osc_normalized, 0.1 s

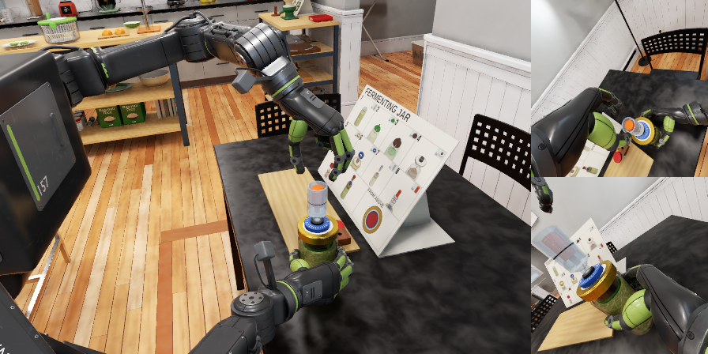R 519 19 90, 18 95 -27, 98 -18 0, 69, tips 15 6 125, 21 89 126, 4 90 126, -13 91 122, -28 87 109. L 519 19 283, -2 -3 -100, -88 48 0, 44, tips 15 -17 125, 23 -76 125, 6 -76 125, -10 -41 65, -22 -40 59. Base. Camera 390 -559 610, 6 87 -50, 99 -10 -7

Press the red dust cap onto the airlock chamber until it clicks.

[0.000, 0.000, 0.000, 0.000, 0.000, 0.000, -0.14, 0.000, 0.000, 0.000, 0.000, 0.000, 0.000, 0.000, 0.000, 0.000, 0.000, 0.000, 0.000, 0.000, 0.000, 0.000, 0.042, 0.035, 0.003, 0.000, 0.000, 0.000, 0.02, 0.005, 0.014, 0.000, 0.000, -0.018, 0.000, 0.000, -0.014, 0.000, 0.000, 0.000, 0.000, 0.005, 0.007, 0.004, 0.000, 0.000, 0.000]
